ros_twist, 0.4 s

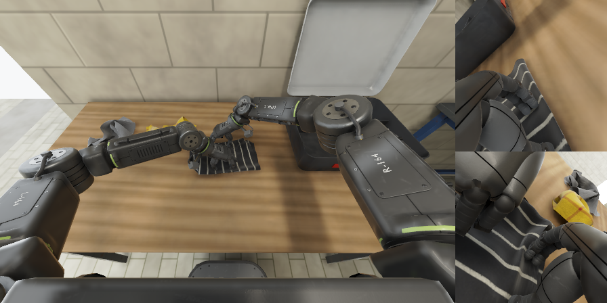R 576 26 19, 0 2 -100, -6 100 2, 44, tips 12 11 104, 20 67 105, 6 68 105, -8 34 56, -18 33 50. L 469 17 18, 0 -2 -100, -14 99 -2, 43, tips 13 -12 104, 20 -67 105, 6 -68 105, -8 -34 55, -18 -33 50. Base. Head 0 52. Camera 130 1 550, 61 0 -79, 0 -100 0

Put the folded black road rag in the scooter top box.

right_twist: {linear: {x: 0.001, y: 0.002, z: -0.013}, angular: {x: 0.00, y: 0.00, z: 0.00}}
right_gripper: {position: 0.044}
right_thumb: {thumb_x: 0.000, thumb_y: 0.000, thumb_z: 0.000}
right_index: {index_x: 0.000, index_y: 0.000, index_z: 0.000}
right_middle: {middle_x: 0.000, middle_y: 0.000, middle_z: 0.000}
right_ring: {ring_x: 0.000, ring_y: 0.000, ring_z: 0.000}
right_little: {little_x: 0.000, little_y: 0.000, little_z: 0.000}
left_twist: {linear: {x: 0.000, y: -0.002, z: -0.011}, angular: {x: 0.00, y: 0.00, z: 0.00}}
left_gripper: {position: 0.043}
left_thumb: {thumb_x: 0.000, thumb_y: 0.000, thumb_z: 0.000}
left_index: {index_x: 0.000, index_y: 0.000, index_z: 0.000}
left_middle: {middle_x: 0.000, middle_y: 0.000, middle_z: 0.000}
left_ring: {ring_x: 0.000, ring_y: 0.000, ring_z: 0.000}
left_little: {little_x: 0.000, little_y: 0.000, little_z: 0.000}
cmd_vel: {linear: {x: 0.000, y: 0.000}, angular: {z: 0.000}}
head: {pan: 0.00, tilt: 0.00}
